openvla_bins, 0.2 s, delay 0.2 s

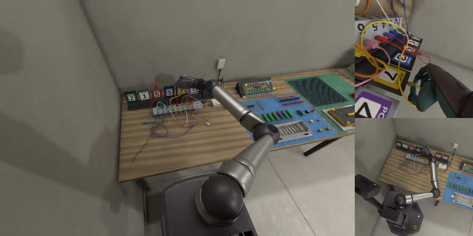R 26 -241 928, -26 -50 83, -96 18 -20, 1, tips 18 36 107, 18 58 109, 7 46 62, -10 43 55, -22 42 51. Base. Camera 759, 0 -61 -79

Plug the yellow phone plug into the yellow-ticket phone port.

128 129 128 128 128 128 0 128 128 128 128 128 128 128 128 128 128 128 128 128 128 128 128 128 128
